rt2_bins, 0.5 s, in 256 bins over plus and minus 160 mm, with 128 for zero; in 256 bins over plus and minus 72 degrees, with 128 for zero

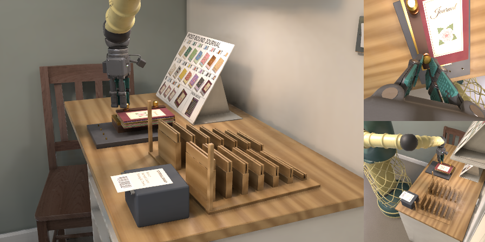R 541 336 97, 0 0 -100, -36 -93 0, 18. Base. Camera 505 -993 463, 17 93 -31, 98 -18 0

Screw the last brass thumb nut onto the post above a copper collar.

0 135 136 128 127 128 52 191 128 128 128
